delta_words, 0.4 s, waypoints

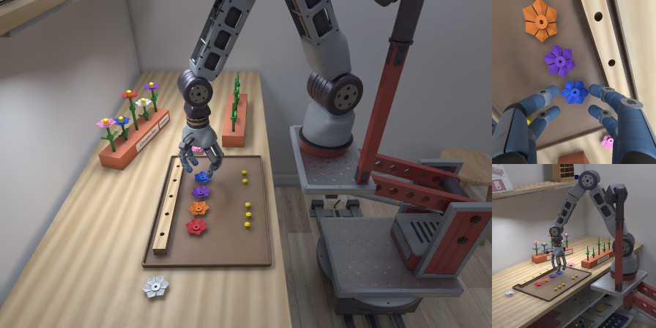R -124 604 778, 0 100 0, -93 0 36, 45, tips 18 -31 147, 18 31 147, -18 31 147, -18 -31 147. Base. Camera 658, 1 60 80, 100 -1 0

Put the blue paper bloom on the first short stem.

R left 1 down 35 away 3 open 1t500500500i500500500m500500500r500500500 B500500500
